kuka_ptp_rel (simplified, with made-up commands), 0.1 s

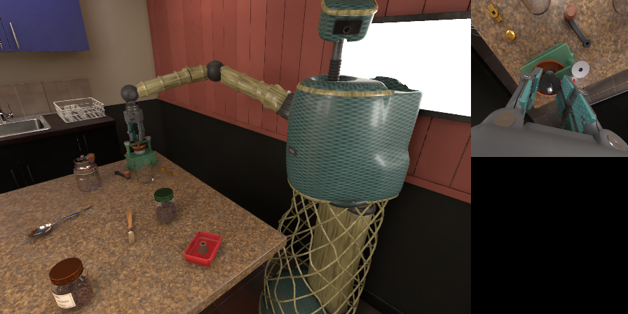R joints 122 55 46 77 111 78 -55, 826 -555 172, 0 0 -100, 93 -37 0, 38. Torso joints 806. Base. Camera 730 838 637, -29 -86 -41, -95 32 0

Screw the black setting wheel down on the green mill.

PTP_REL {A1 -0.58, A2 0.18, A3 0.97, A4 -0.20, A5 -0.54, A6 0.50, A7 -11.28}
